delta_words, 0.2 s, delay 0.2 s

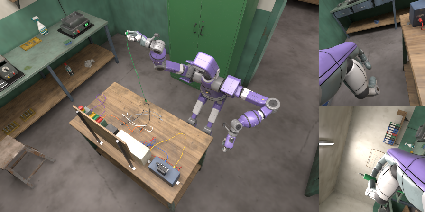R -269 716 1064, -86 -35 -37, -40 0 92, 0, tips 18 35 106, 19 55 107, 7 45 63, -11 43 56. L 385 1485 641, -24 97 5, 21 0 98, 11, tips 17 -28 106, 18 -66 108, 7 -43 74, -10 -40 66. Base. Camera 2427, -6 81 58, 100 8 0

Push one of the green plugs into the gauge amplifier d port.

R right 0t503517492i504481485m500500500r500500500 L open 1t500501500i500500500m500499499r500500500 B500500500
